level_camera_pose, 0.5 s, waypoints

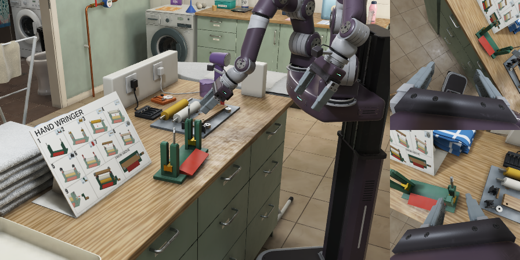R 38 642 1687, -66 75 7, -4 -12 99, 51. L 337 472 1311, -49 87 0, -30 -17 94, 94. Base. Camera 836, 0 40 92, 100 0 0
R510661672434575507496488599051 L584618578451587500470483594094 B500500500

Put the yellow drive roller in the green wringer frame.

R499667707452587494446476581051 L584618578451587500470484594094
